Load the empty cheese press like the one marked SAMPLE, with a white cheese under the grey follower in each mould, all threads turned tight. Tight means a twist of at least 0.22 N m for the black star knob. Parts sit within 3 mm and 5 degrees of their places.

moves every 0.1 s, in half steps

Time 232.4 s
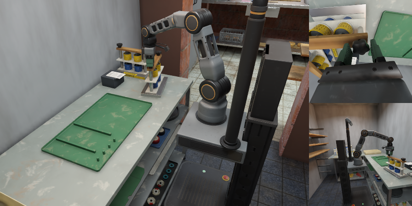C533 R491640574500600500498500400049e547564516

R500500500500390500500
R500500500500390500500
R500500500500392500500
R500500500500392500500
R500500500498390501500
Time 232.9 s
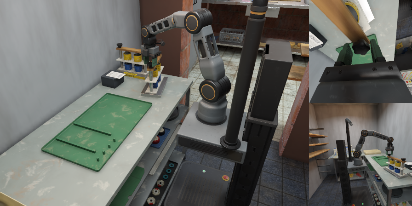C533 R491640574501600500585499447049e546564516

R500500500498390501500
R501500502500392500500
R501500502500392500500
R500500500500392500500
R500500500500390500500
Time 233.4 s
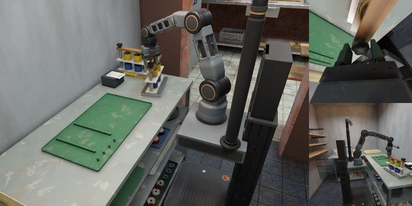C533 R491640574500600500589500546049e546564516

R500498500500390500500
R500498500500390500500
R500500500500392500500
R499500498498392501500
R500500500498390501500
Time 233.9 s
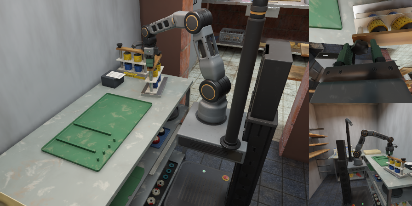C533 R491640574500600499506501600049e546564516

R500500500501392502500
R500500500501392502500
R500500500500392500500
R500500500500392500500
R500500500500392500500
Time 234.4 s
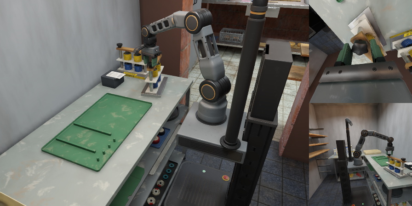C533 R491640574500600499417501556049e546564516

R500500500500390500500
R500500500500390500500
R500500500500390500500
R500500500500400500485
R500502500498438501500
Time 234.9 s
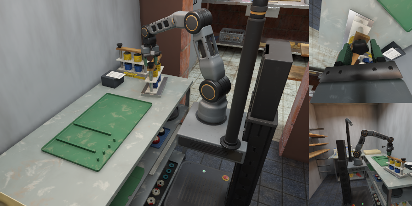C533 R491640574501600499409501459049e546564516

R500502500498488501500
R500502500500544500500
R500500500502588499500
R500500500502606499500
R499500498500610500500
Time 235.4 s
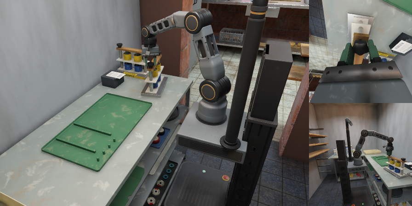C533 R491641574501600499400501503039e546564516

R497500499500610500500
R497500499500608500500
R497500499500610500500
R497500499500610500500
R497500499500608500500
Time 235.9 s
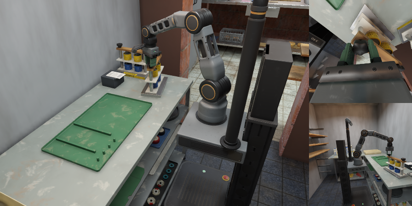C533 R491641574500600500452500588039e547564516

R496500500499608498500
R496500500499610498500
R496500500500608500500
R497500502501610502500
R497500502500608500500
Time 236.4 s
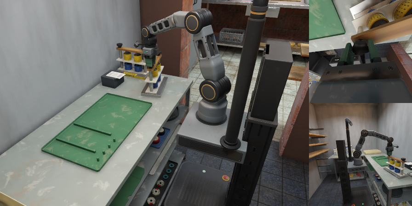C533 R491641574501600499541500591039e547564516

R497500502500608500500
R497500502502610499500
R498500504502610499500
R498498504502610499500
R498498504502608499500
